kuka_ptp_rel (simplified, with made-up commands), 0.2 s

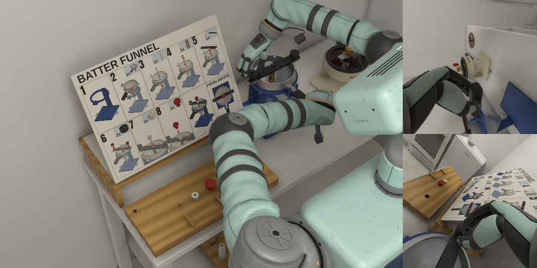R joints 73 41 -58 47 139 -89 -45, 599 -195 220, 0 0 -100, 9 100 0, 25, tips 13 21 104, 20 58 105, 6 58 105. L joints 91 -5 -93 71 41 -51 37, 444 -270 186, 71 0 -71, 0 100 0, 18, tips 12 -24 104, 17 -55 105, 4 -55 105. Torso joints 328. Base. Camera -239 542 1230, 55 -37 -75, -57 -82 -1

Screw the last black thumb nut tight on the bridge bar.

R: PTP_REL {A1 1.02, A2 -2.42, A3 0.86, A4 -5.31, A5 2.78, A6 -5.59, A7 -4.01}
R: GRIP(19.6)
R: SET_thumb({thumb_x 0.1, thumb_y -0.4, thumb_z 0.0})
R: SET_index({index_x 0.1, index_y -2.2, index_z 0.1})
R: SET_middle({middle_x 0.0, middle_y -3.8, middle_z 0.1})
L: PTP_REL {A1 0.06, A2 -0.22, A3 0.01, A4 -0.14, A5 0.09, A6 -0.14, A7 0.00}
L: GRIP(3.7)
SET_base({forward 0.0, left 0.0, turn_left -0.05})
